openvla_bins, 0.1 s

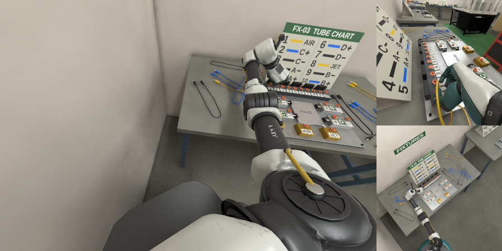R 482 -252 702, 28 15 95, 76 57 -31, 7, tips 18 32 106, 18 62 108, 6 45 70, -10 40 62, -21 40 56. Base. Head -27 48. Camera 486, 7 -54 -84

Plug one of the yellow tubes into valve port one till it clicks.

128 128 128 128 127 129 18 128 128 128 128 128 128 128 128 129 128 128 128 128 128 129 128 128 128 128 128
